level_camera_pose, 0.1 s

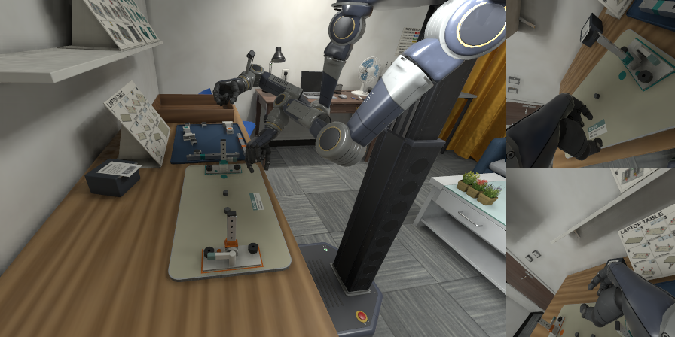R -85 204 801, 6 35 -93, -100 -4 -7, 17, tips 15 24 124, 15 69 126, 7 44 74, -10 40 66, -21 39 60. L 43 406 696, 14 93 -35, 92 1 38, 24, tips 15 -20 124, 15 -74 126, 7 -44 74, -10 -40 66, -21 -39 60. Base. Camera 1298, 3 51 86, 100 -5 0
R479551450506535407400496493017t500500500i500500500m500500500r500500500l500500500 L511601424514593465592501538024t500500500i500500500m500500500r500500500l500500500 B500500500

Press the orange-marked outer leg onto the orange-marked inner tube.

Ri500499500 Lm500501499r500500499 B507444499
